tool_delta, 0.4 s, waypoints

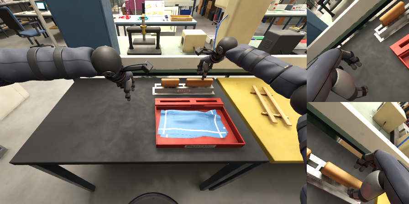R 283 371 599, 0 100 -1, -1 1 100, 48, tips 15 15 125, 24 78 126, 6 79 125, -10 40 66, -21 39 60. L -103 332 388, 0 100 0, 0 0 -100, 48, tips 15 -16 124, 24 -78 125, 6 -78 125, -10 -40 66, -21 -39 59. Base. Head 0 45. Camera 496, 0 71 71, 100 0 0

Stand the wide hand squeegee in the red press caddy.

R499502519499501501500t500500500i500500500r500500499l500500500 L499500499500500500501t500500500i500500500m500500500r500500500l500500500 B500500500 E500501
